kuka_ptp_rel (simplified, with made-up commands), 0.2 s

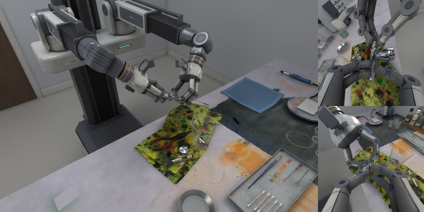R joints 1 91 145 47 -73 17, 694 -10 139, 32 69 -65, 91 -42 0, 0, tips 0 -9 145, 12 9 146, -12 3 146. L joints 4 86 171 52 -72 -22, 719 35 101, 32 -73 -60, -91 -6 -42, 5, tips 0 15 130, 12 -7 131, -12 -7 131. Torso joints 596. Camera 1149 -351 543, -65 44 -62, 59 81 -3

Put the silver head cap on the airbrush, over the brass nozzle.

R: PTP_REL {A1 -0.43, A2 0.44, A3 0.2, A4 -1.47, A5 -0.35, A6 19.54}
R: SET_middle({middle_x 0.0, middle_y 0.5, middle_z -0.9})
L: GRIP(0.0)
